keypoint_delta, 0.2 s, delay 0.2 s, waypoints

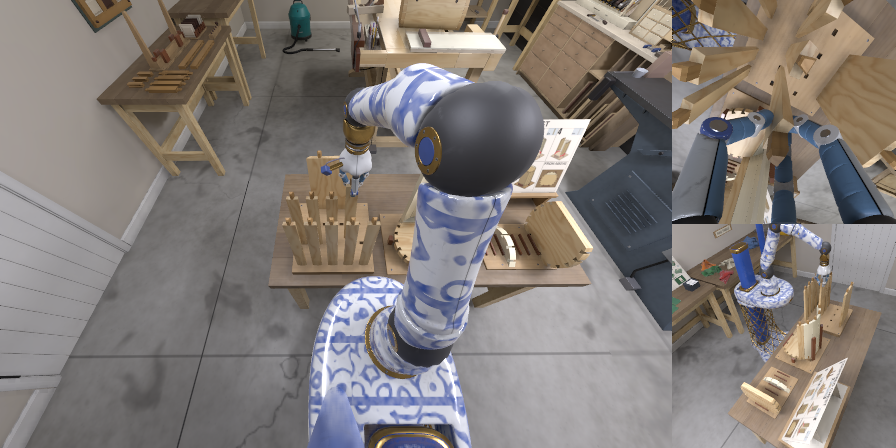R 51 521 457, -1 100 0, -1 0 100, 6, tips 0 -21 146, 4 2 147, -6 3 146. Base. Head 0 58. Camera 861, 0 85 53, 100 0 0

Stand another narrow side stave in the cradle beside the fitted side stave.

R500497501500500494500501503t500515493i479489485m519489486 B500500500
